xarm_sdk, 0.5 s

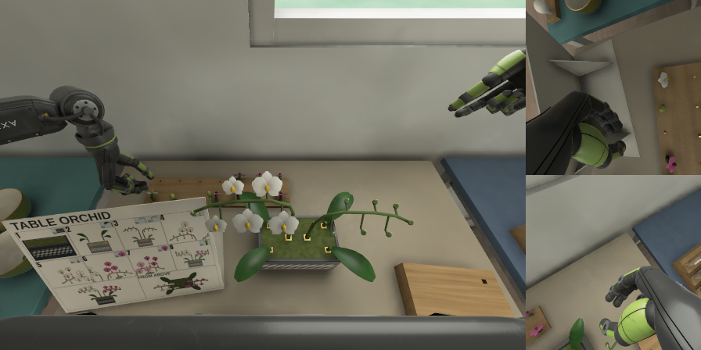R 431 -366 435, -2 55 -83, 44 -74 -50, 25, tips 15 27 124, 23 67 125, 6 67 125, -10 40 66, -21 39 60. L 410 311 217, 13 -56 -82, 54 -65 53, 16, tips 15 -31 124, 23 -62 126, 6 -62 125, -10 -40 66, -21 -39 60. Base. Head 0 54. Camera 95 0 683, 58 0 -81, 0 -100 0
right.set_servo_cartesian([431.1, -365.8, 435.3, -149.0, -13.5, 22.8])
right.set_gripper_position(217)
right.move_thumb(15.2, 27.2, 124.4)
right.move_index(23.3, 66.8, 125.3)
right.move_middle(6.0, 66.7, 125.1)
right.move_ring(-10.1, 40.5, 66.3)
right.move_little(-21.3, 39.3, 59.6)
left.set_servo_cartesian([410.1, 311.4, 216.9, 147.0, 12.6, 31.4])
left.set_gripper_position(138)
left.move_thumb(14.9, -31.5, 124.2)
left.move_index(23.3, -61.7, 125.5)
left.move_middle(5.9, -62.4, 125.4)
left.move_ring(-9.8, -40.2, 66.0)
left.move_little(-21.4, -39.4, 59.5)
base.move(0.0, 0.0, 0.0)
head.move(0.1, 54.3)

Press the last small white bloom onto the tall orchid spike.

right.set_servo_cartesian([431.0, -365.6, 435.2, -149.0, -13.5, 22.8])
right.set_gripper_position(219)
right.move_thumb(15.2, 26.8, 123.9)
right.move_index(23.2, 67.1, 125.3)
right.move_middle(6.0, 65.9, 124.9)
right.move_ring(-10.2, 40.6, 66.5)
right.move_little(-21.0, 38.8, 58.9)
left.set_servo_cartesian([425.1, 366.5, 149.7, 146.3, 12.6, 69.4])
left.set_gripper_position(139)
left.move_thumb(14.7, -31.1, 124.1)
left.move_index(23.3, -61.8, 125.5)
left.move_middle(5.8, -62.6, 125.4)
left.move_ring(-9.9, -40.1, 65.7)
left.move_little(-21.0, -39.4, 59.4)
base.move(0.1, 0.0, 0.0)
